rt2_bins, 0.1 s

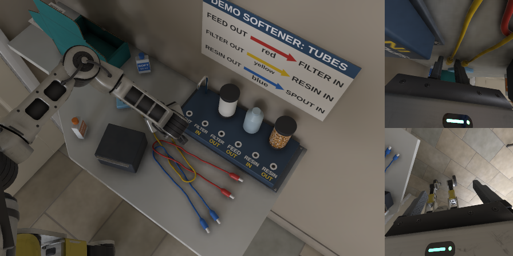R 371 -159 269, 0 0 -100, 0 -100 0, 110. L 390 485 19, -25 66 -71, -94 -35 1, 27. Base. Camera 427 -75 1005, 7 44 -90, 99 -16 0

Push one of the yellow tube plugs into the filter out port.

0 128 128 128 128 128 128 0 128 130 126 128 128 128 192 128 128 128
